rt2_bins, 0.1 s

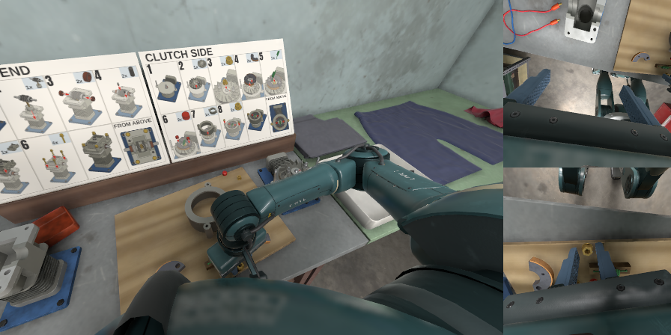R 269 -67 834, 0 0 -100, -32 95 0, 27. L 299 330 1127, 0 0 -100, 0 -100 0, 110. Base. Camera 105 -30 1309, 66 -27 -70, -37 -93 0

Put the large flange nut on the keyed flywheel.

0 128 128 128 128 128 128 192 128 128 128 128 128 128 0 128 128 128
